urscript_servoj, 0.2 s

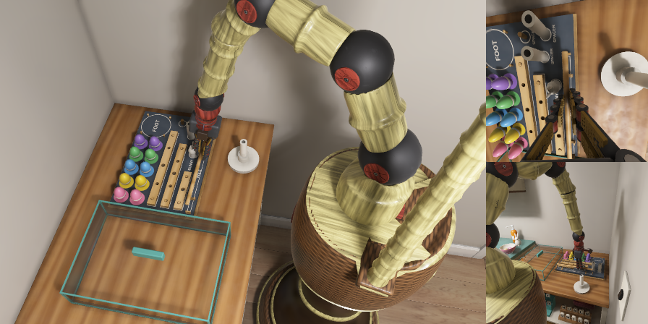R joints 16 31 38 93 22 11 -139, 562 -135 80, 15 3 -99, -97 -19 -15, 11. Torso joints 416. Base. Camera 147 593 1236, 19 -53 -83, -93 -35 1
servoj([0.2848, 0.5450, 0.6677, 1.6190, 0.3886, 0.1839, -2.4220])
rq_move(234)
set_torso([0.416])
set_base([0.000, 0.000, 0.0000])

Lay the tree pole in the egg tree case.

servoj([0.2835, 0.5546, 0.6895, 1.5974, 0.4109, 0.1758, -2.4437])
rq_move(255)
